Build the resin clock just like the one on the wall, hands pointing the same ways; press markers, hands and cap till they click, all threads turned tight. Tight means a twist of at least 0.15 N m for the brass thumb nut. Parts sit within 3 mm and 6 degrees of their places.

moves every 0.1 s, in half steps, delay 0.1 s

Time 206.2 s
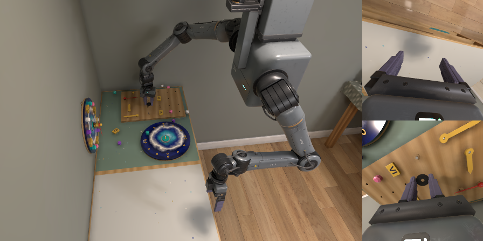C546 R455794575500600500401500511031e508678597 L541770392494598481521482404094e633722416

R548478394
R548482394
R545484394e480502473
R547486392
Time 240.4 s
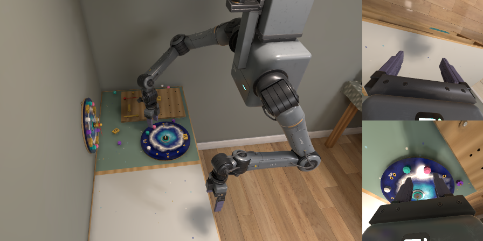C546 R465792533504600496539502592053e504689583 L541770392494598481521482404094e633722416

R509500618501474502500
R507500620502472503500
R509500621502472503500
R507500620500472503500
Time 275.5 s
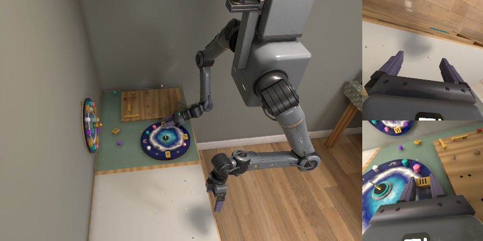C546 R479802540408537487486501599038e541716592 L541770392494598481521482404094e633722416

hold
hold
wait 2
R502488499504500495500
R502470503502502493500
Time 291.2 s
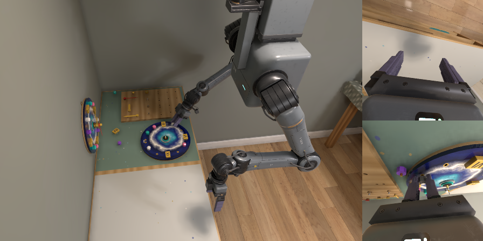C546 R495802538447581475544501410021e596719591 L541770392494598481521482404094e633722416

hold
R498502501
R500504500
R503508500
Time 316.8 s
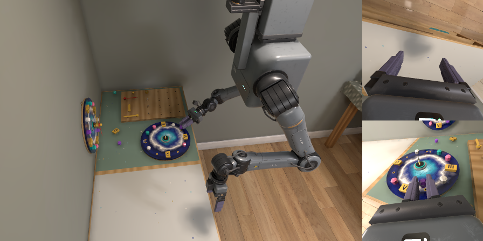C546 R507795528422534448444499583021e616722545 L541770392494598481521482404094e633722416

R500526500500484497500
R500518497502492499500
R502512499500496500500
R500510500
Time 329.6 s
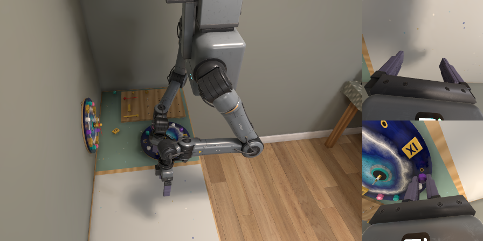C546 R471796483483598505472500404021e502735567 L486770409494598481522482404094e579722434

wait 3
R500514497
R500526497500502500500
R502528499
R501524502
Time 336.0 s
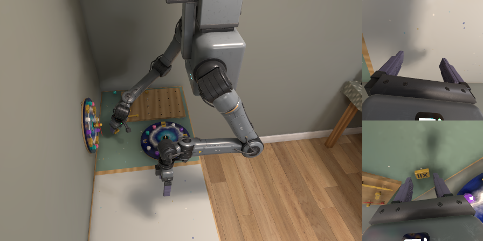C546 R407802527466591525440500420053e477725581 L486770409494598481522482404094e579722434

R492520506
R496512505
hold
hold
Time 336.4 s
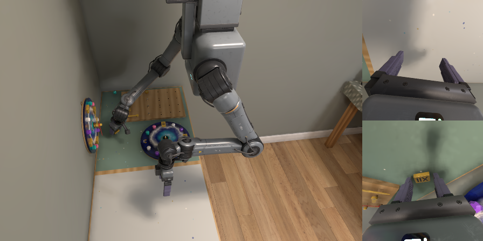C546 R405806527466591526440501420053e475724579 L486770409494598481522482404094e579722434

R500500500500500500460
R500500500500500500460
R500500500500500500460
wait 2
R500500500500500500460
R500500500500500500490
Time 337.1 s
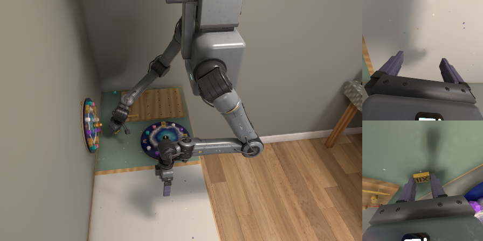C546 R405806527466591526440500420037e475724579 L486770409494598481522482404094e579722434

R500500500500500500490
R500500500500500500490
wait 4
R500486500
R504470499500498500500
R524450489500490500500
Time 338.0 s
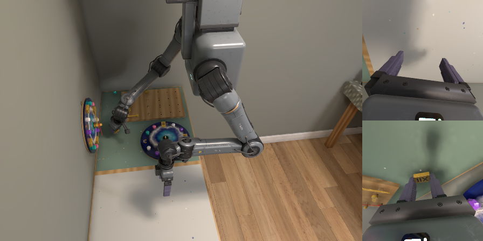C546 R405804527466591526440500420036e476724579 L486770409494598481522482404094e579722434

R549440479499478498500
R575450464499464498500
R593466458500454497500
R604478452500450497500
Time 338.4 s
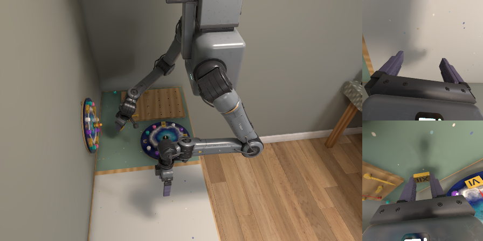C546 R418793521462591517458500409036e482726586 L486770409494598481522482404094e579722434

R606484451499450498500
R606490451498450501500
R603496451500450503500e458470524
R584510459500458503500e443468507
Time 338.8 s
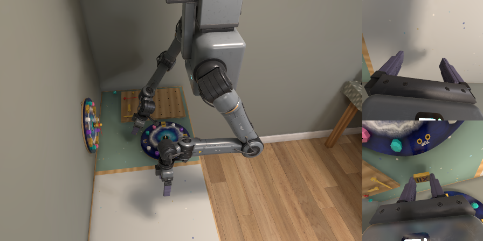C546 R444789509458591500500500400036e481722595 L486770409494598481522482404094e579722434

R563524471500470500500e445472493
R536530485499484498500e463482490
R512526496
R500514500
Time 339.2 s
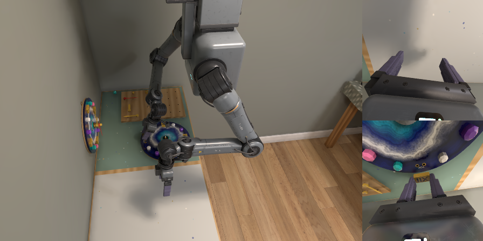C546 R453794506458591494514500401036e472718594 L486770409494598481522482404094e579722434

R500504500500500500500
hold
R498500501
hold
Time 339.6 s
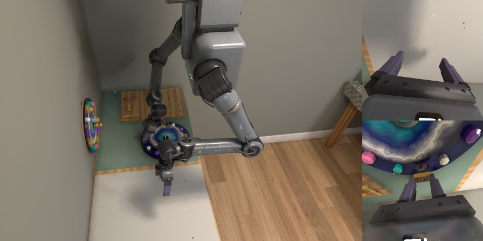C546 R453795506458591494514500401036e471717594 L486770409494598481522482404094e579722434

hold
hold
R500514500
R498526501
R498528501
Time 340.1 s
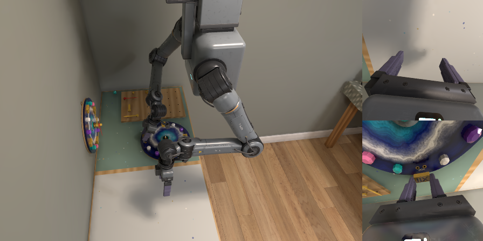C546 R453796506458591494514500401036e471717593 L486770409494598481522482404094e579722434

R500522500
R502516499
R500510500
R501508502
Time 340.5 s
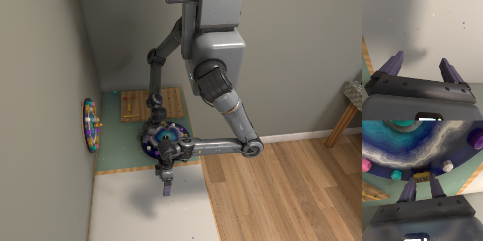C546 R453802506458591494514500401036e469717591 L486770409494598481522482404094e579722434

R501512502
R501514502
hold
hold
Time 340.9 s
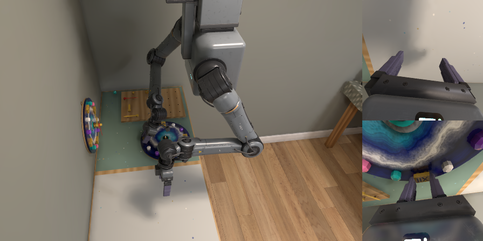C546 R453802506457590494514500401036e469716591 L486770409494598481522482404094e579722434

R500506503
R500498503
hold
hold
R499502498
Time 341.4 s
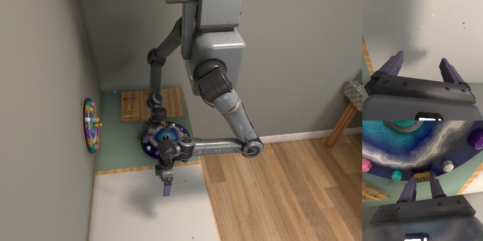C546 R453801506458591494514500401036e469717592 L486770409494598481522482404094e579723434

R500504500
R500508500
R501512502
R501514502
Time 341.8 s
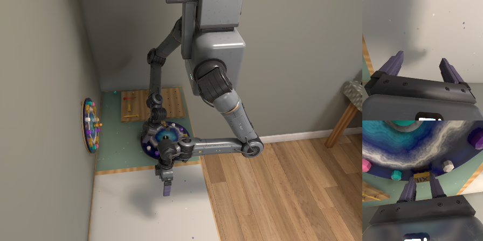C546 R452802506458590494514500401036e469716592 L486770409494598481522482404094e579722434

hold
hold
R500506500
R500500500
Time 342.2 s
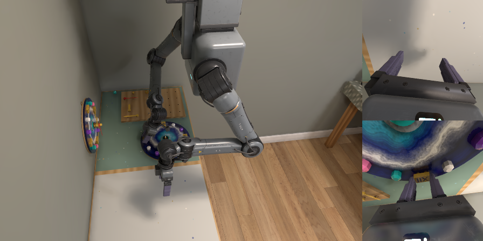C546 R452802506457590494514500401036e469716591 L486770409494598481522482404094e579722434

hold
R500498500
hold
hold
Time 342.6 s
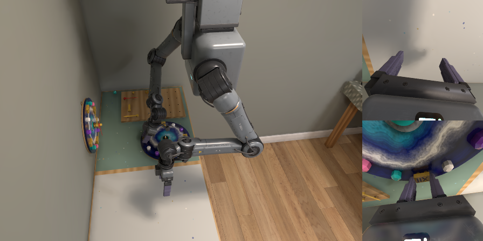C546 R452801506458591494514500401036e469717592 L486770409494598481522482404094e579722434

hold
R500504500
R500506500
R499506498
R500508500
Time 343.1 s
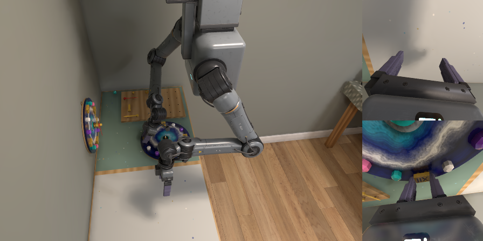C546 R452802506458591494514500401036e469717592 L486770409494598481522482404094e579722434

hold
R499506498
R500506500
R501506502
R500504500
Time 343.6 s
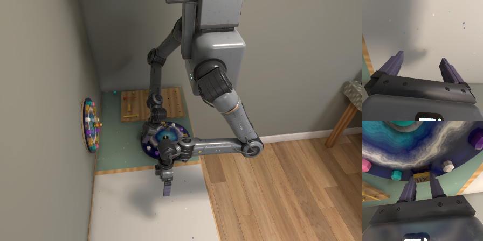C546 R452802506458590494514500401036e469717592 L486770409494598481522482404094e579722434

R502506499
R500506497
R499506498
hold
R497504500
hold
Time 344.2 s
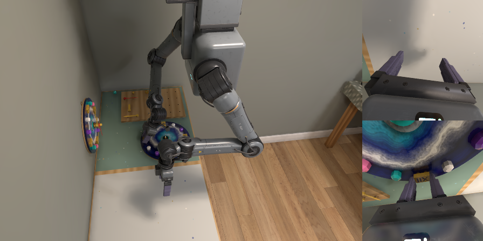C546 R452802506458591494514500401036e469717592 L486770409494598481522482404094e579722434

R497506502
R499506506
hold
R502506506
hold
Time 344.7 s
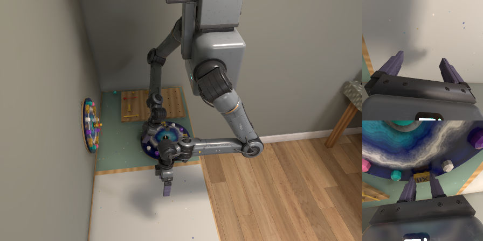C546 R452802506458591493514499401036e469716592 L486770409494598481522482404094e579722434

R503506508
R505506506
R505506504
R506506501
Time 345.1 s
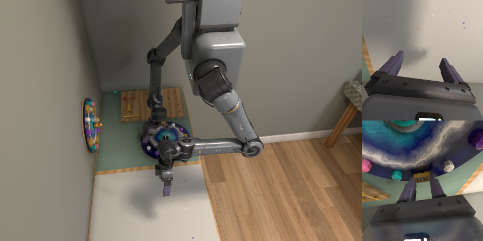C546 R453802506458590493514499401036e469716592 L486770409494598481522482404094e579722434

R505506496
hold
R504508495
R502506493
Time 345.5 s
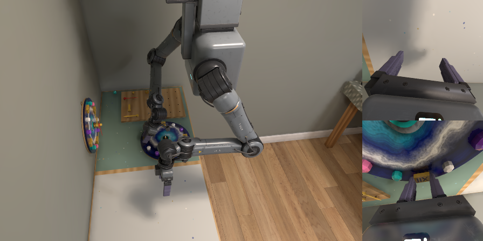C546 R453802506457590494514500401036e469717592 L486770409494598481522482404094e579722434

R500506493
R499502498
R500502500
R500504500500500500500
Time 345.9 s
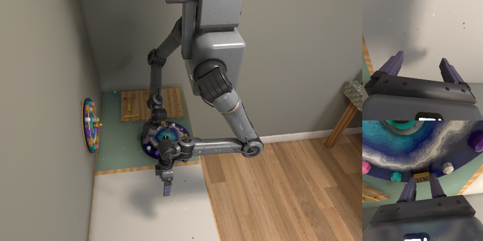C546 R453803506458591494514500401036e469717591 L486770409494598481522482404094e579722434

R500506500
R500506500
R500508500
R500510500
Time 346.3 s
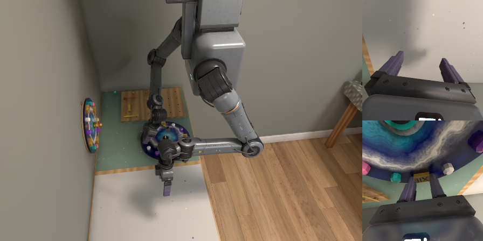C546 R453803506458591494514500401036e469717591 L486770409494598481522482404094e579722434

hold
R501508502502500499500
hold
hold
R501508504503498500500
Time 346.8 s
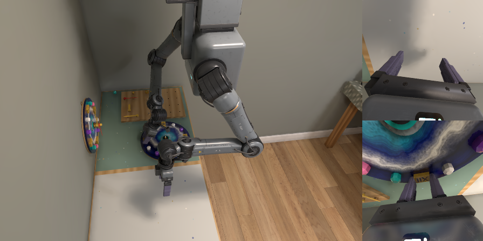C546 R453803506458591495514501401036e470717591 L486770409494598481522482404094e579722434

R500500500500500500500
hold
hold
hold
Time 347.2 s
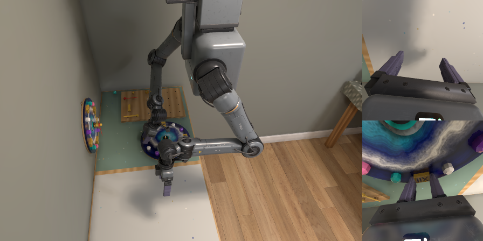C546 R453803506458591495513500401036e470717591 L486770409494598481522482404094e579722434

hold
R501508502
R501516502
R503522500
R504526502
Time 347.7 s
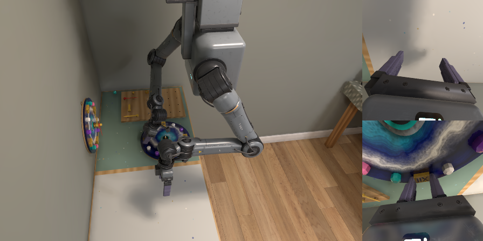C546 R453803506458590495514500401036e469717591 L486770409494598481522482404094e579722434

hold
hold
R501512502
R500500500
